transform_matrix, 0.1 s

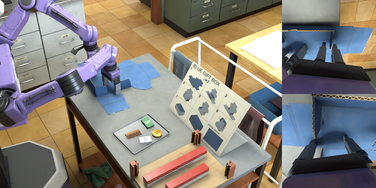R 557 -57 15, 1 0 -100, -32 95 0, 90. L 507 86 57, 4 0 -100, 9 100 1, 22. Base. Camera 204 -1449 1140, 27 73 -63, 94 -35 -1
right matrix: -0.947 -0.320 0.010 0.557 -0.320 0.947 0.003 -0.057 -0.010 0.000 -1.000 0.015; gripper: 0.090
left matrix: -0.995 0.090 0.040 0.507 0.090 0.996 0.004 0.086 -0.039 0.008 -0.999 0.057; gripper: 0.022
base: 0.000 0.000 0.000

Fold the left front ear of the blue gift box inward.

right matrix: -0.945 -0.327 -0.002 0.556 -0.327 0.945 -0.001 -0.055 0.002 -0.001 -1.000 -0.008
left matrix: -0.995 -0.084 0.045 0.512 -0.084 0.996 0.001 0.097 -0.045 -0.003 -0.999 0.054; gripper: 0.024
